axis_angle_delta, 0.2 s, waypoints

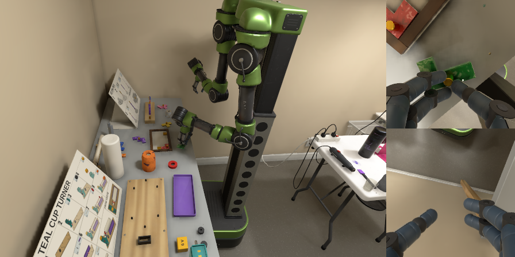R 162 -531 969, 0 0 -100, 91 42 0, 34, tips 0 -26 145, 12 25 146, -12 25 146. L 280 32 893, 4 -3 -100, -69 -73 0, 1, tips 0 9 145, 12 -14 147, -12 -5 146. Base. Camera 346 1076 1726, -8 -82 -57, -100 5 8

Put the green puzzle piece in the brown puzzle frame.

right position: 0.0 0.0 0.0; gripper: 3.4; thumb: 0.0 0.0 0.0; index: 0.0 0.0 0.0; middle: 0.0 0.0 0.0
left position: 1.7 -0.9 1.9; rotation: -0.40 -0.65 -0.64 19.4; gripper: 0.0; thumb: 0.0 -0.2 -0.1; index: 0.0 0.4 -0.1; middle: 0.0 0.0 0.1
base: 0.0 0.0 0.0
